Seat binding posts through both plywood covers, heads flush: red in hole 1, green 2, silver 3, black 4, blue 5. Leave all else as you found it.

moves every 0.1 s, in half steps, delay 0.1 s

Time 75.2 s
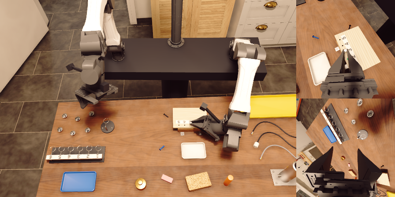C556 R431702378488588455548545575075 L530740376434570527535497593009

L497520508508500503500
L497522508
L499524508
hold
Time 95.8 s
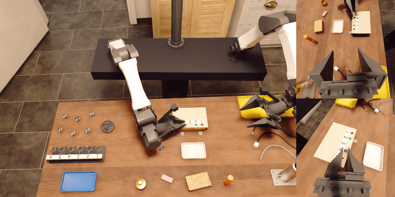C556 R526738376576562522532495405015 L581719369432572484484508598075

hold
R497482492488498499500
R491468483474494500500
R486454473452486498500
R479444462428476500500
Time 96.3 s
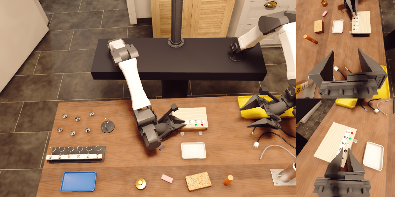C556 R526738376576562522532494405015 L581719369432572484484508598075

R472440449403464502500
R463444439387456504500
R458454432377448509500
R454466430376444515505
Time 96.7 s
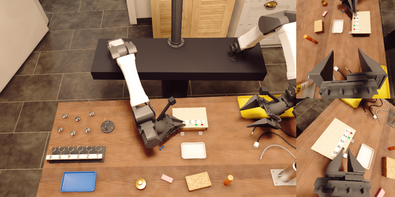C556 R524734373573567513543469415015 L581719369432572484484508598075

R454476432378440521500
R456480434379436528506
R459484436383434532500
R461488440386430536506
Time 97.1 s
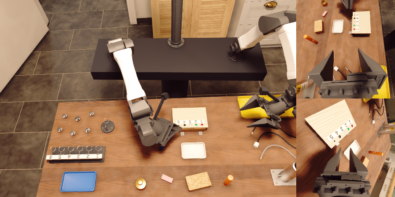C556 R518733367568573496563439452026 L581719369432572484484508598075

R459492442392428541500
R455496442398426545506
R457498444401424550500
R457502444405422552500
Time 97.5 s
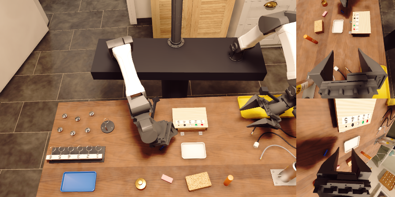C556 R513735361559578481580440502038 L581719369432572484484508598075

R454520448415420557500
R452540450422420561500
R456550454434422561500
R459556460445428559503
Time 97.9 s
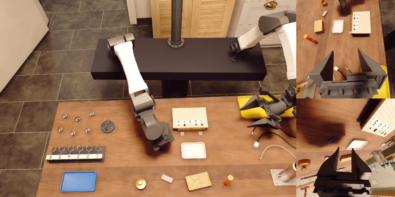C556 R507739355549582470582468548038 L581719369432572484484508598075

R469556469458440548500
R478558480472456540500
R487554489486472525500
R497540492493486513500
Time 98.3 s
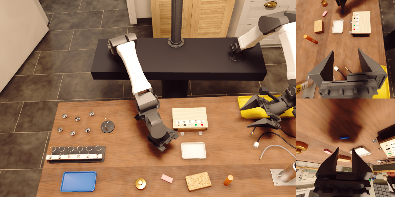C556 R503743351540584463568500573041 L581719369432572484484508598075

R501520494498496504500
R500502496498500500500
hold
R500500498
hold
R502500498
R502504498
R500522504504500500500
R497540508508500503500
R495552510510500505500
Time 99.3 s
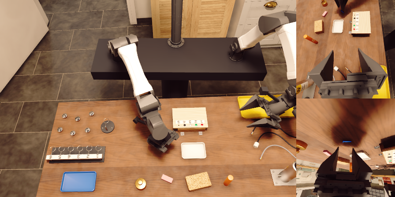C556 R502746350538585463564504576041 L581719369432572484484508598075

R495558512512500505500
R495554512
R495542510
R494530503506504505500
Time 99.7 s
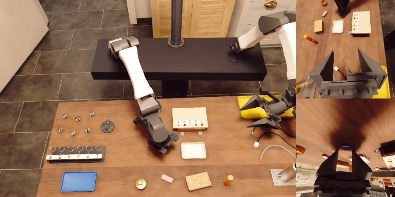C556 R502750351537587466564502577041 L581719369432572484484508598075

R490526501503506506500
R494528503504504504500
R497526506504502502500
R500514502502500500500
R502502500500500500500
R502500498
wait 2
R502498498498500500483
R502496498
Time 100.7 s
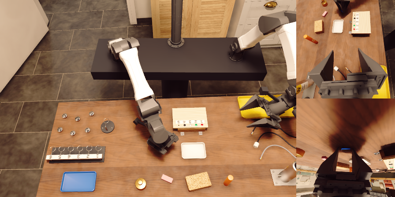C556 R502751351536587467565502576041 L581719369432572484484508598075

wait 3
R500496498498500500497
hold
hold
R503472494498516500500
R501454494498534500500
R496468498506564503500
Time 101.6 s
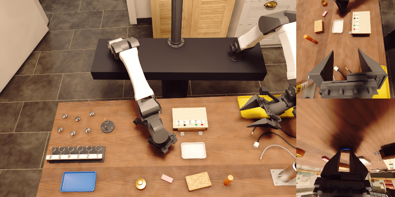C556 R502751351536587466566502575026 L581719369432572484484508598075

R492486503514592505500
R492490503514608505500
R492492499510616503500
R490504501506620503500
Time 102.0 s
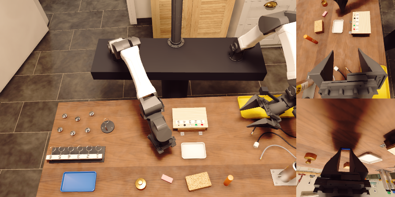C556 R501748351522589460588500548026 L581719369432572484484508598075

R487518507504618502500
R485530509502616504500
R487534509498612504500
R491536507495598506500
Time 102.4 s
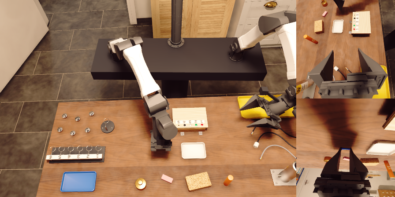C556 R501747351501589455600499500026 L581719369432572484484508598075

R493536507494578505500
R497534508497548506500
R497532510501522506500
R497530508504506504500
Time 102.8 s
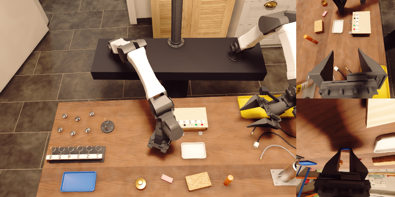C556 R501750352485588455594499467026 L581719369432572484484508598075

R497528506
R498526504504500504500
hold
R498518502504500502500
R498508500502500500500
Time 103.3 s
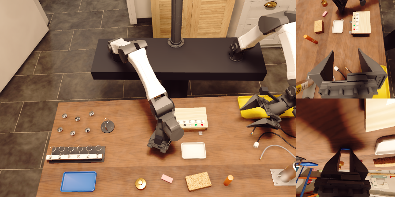C556 R501751352484588456594500466026 L581719369432572484484508598075

R498502498
hold
hold
R500502500500498500516
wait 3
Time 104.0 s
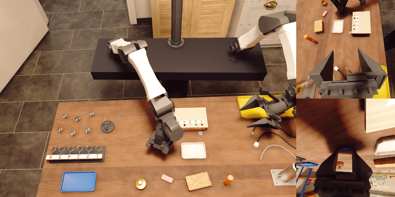C556 R500751352484588456594500466042 L581719369432572484484508598075

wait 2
R502484496498492498500
R503466494496482496500
R507454493499462494500
R509446491501438492500
R509438487499416492500
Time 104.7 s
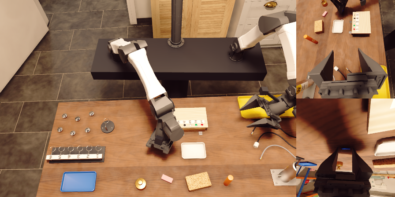C556 R500751352486589456595500470042 L581719369432572484484508598075

R508438481495398492478
R508444483491386493500
R510452483489380493500
R511460485482378494500
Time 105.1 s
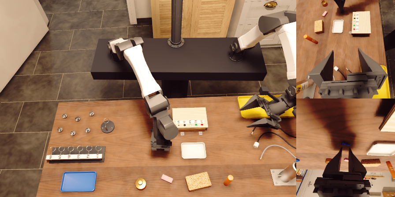C556 R500746351505590456600498507020 L581719369432572484484508598075

R513464487478378494500
R511464491472380494500
R511464489468382493500
R509464489465392491500
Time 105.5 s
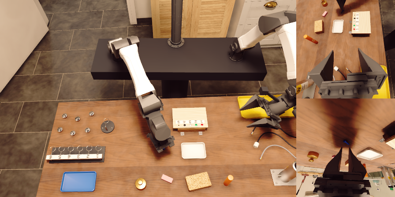C556 R500745351527588462583498555020 L581719369432572484484508598075

R509466487463402489500
R505470488467422489500
R503478490475442490500
R500502496487464493500
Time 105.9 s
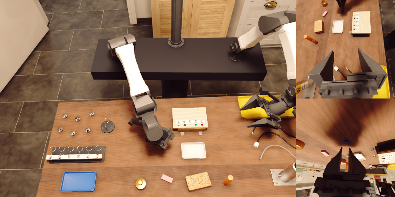C556 R500745351545584469552504585020 L581719369432572484484508598075

R498522502496482498500
R500512502
R504498498498498500500
R504492496
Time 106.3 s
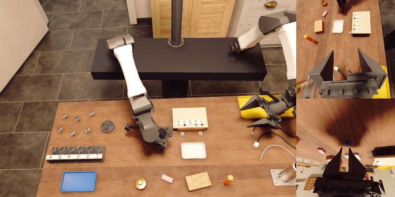C556 R499746351550582472541507591020 L581719369432572484484508598075

hold
R502492496
hold
R502496496
R500516502502498502500
R497538506506496505500
R495548508
R495554512510496505500
R498552518512496503500
R500542522514494499500
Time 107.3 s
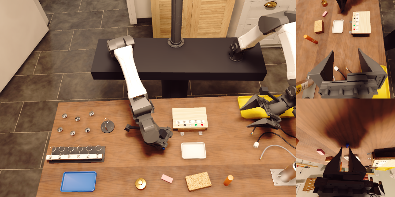C556 R500749351549583473540506592020 L581719369432572484484508598075

R501532516510496501500
R499524508506498501500
R500514502502498500500
R502502500500500500500
R502500498
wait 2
R502498498500500500493
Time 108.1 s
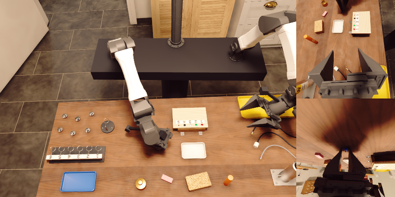C556 R499751352549584475539504592020 L581719369432572484484508598075

R502496496498500500489
hold
R500496496498500500495
R500496496498500500495
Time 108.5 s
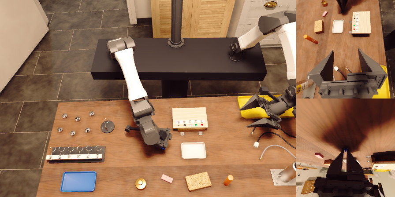C556 R499751352549584475539504592009 L581719369432572484484508598075

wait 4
R508464501505514488500
R516434505516530477500
R527412516535552463500
R538398527552572452500
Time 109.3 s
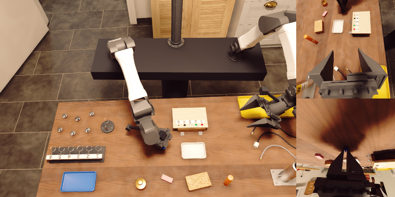C556 R500751353550583476544500590009 L581719369432572484484508598075

R542410530569586450500
R539436536583592451500
R537452539590590454500
R534462543596588456500
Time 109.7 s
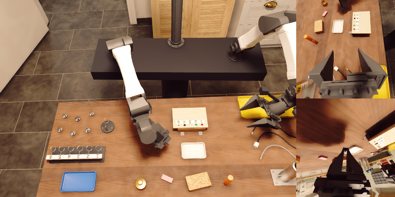C556 R504742356558578478569467565009 L581719369432572484484508598075

R534470543600584461500
R534478543604582463500
R532490547607580469500
R530500553613578474500
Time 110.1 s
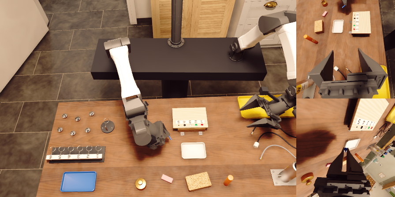C556 R508736361566574485575437518009 L581719369432572484484508598075

R528502553617574476500
R528502551618572480500
R532506553622568483500
R535506553624566487500
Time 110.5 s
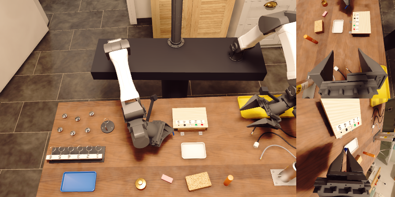C556 R512734366571570496565433465009 L581719369432572484484508598075

R536504551623564491500
R534506549621560495500
R530510545615556498500
R526514542606548501500
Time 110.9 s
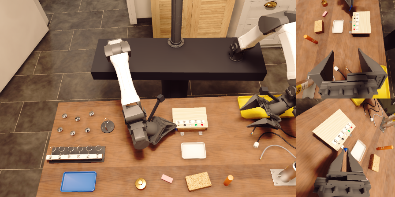C556 R517733371575565509546458422009 L581719369432572484484508598075

R525522540590536502500
R521526536570526502500
R514528529
R508526523530508501500
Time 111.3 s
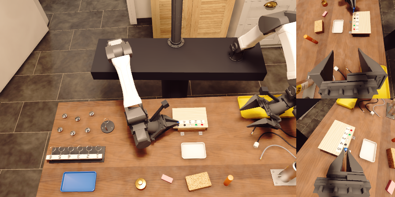C556 R519734375577561519531490406009 L581719369432572484484508598075

R503512508512502499500
R502498496500500498500
R503494494498500498500
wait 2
R502506498500500500500
R502518502504500502500
R510530505503500506500
R515542507503498512500
R506548505501498516500
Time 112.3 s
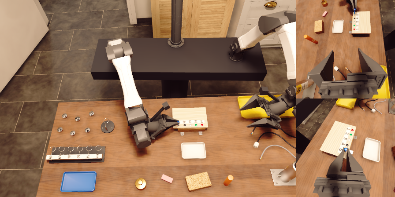C556 R520735376577561520529495404009 L581719369432572483484508598075

R494546499496500520500
R492524495497500514500
R495504494495502506500
R497502494496500504500
hold
R496502496
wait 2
R497504492497502506500
R497506490499504508500
R497506490501506508500
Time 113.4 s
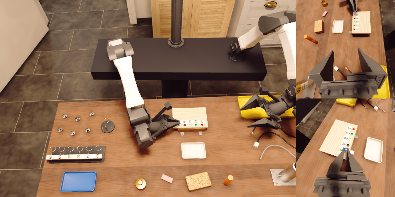C556 R520737376575563521530496405009 L581719369432572483484508598075

hold
R497508488501508510500
R497508490501506510500
R497506492501504506500
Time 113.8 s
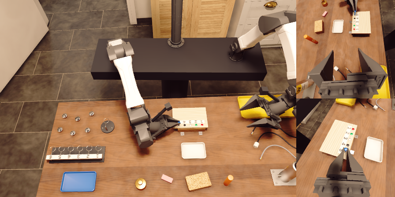C556 R520737376575563521528498404009 L581719369432572483484508598075

R500500496500502502500
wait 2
R502492496502502498500
R504490496506504497500
R504498498
R502510502506502499500
